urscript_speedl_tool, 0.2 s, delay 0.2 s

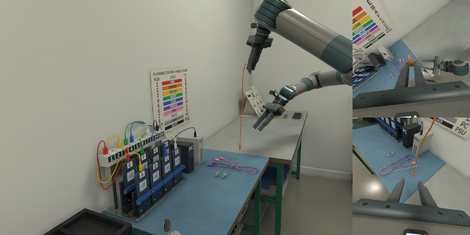R 448 391 1435, -69 71 -15, -21 0 98, 46. L 389 51 1378, -21 91 36, 86 0 51, 16. Base. Camera 566, -1 21 98, 100 5 0

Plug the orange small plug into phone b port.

speedl(in_tool([0.000, 0.000, 0.000, 0.00, 0.00, 0.00]), a=5) # right
rq_move(163) # right
speedl(in_tool([0.000, 0.000, 0.000, 0.00, 0.00, 0.00]), a=5) # left
rq_move(255) # left
set_base([0.000, 0.000, 0.00])
